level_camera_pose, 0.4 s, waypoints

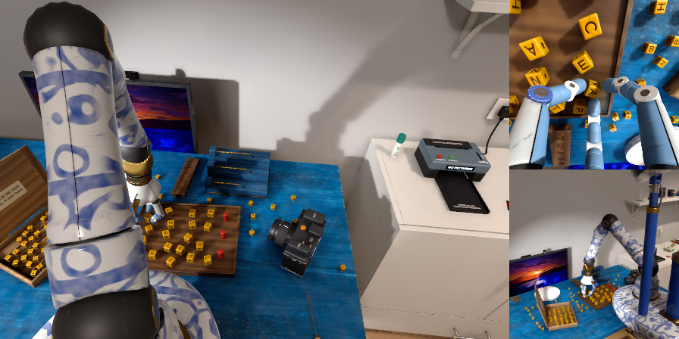R -276 695 554, -8 100 2, -87 -8 48, 26, tips 0 -20 147, 18 11 147, -18 11 147. Base. Camera 731, 2 68 73, 100 -3 0
R431674389492600502413492548026t500500500i500500500m500500500 B500500500

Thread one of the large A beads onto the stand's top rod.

R431674389492600503413492548017t500505500i496497500m505497500
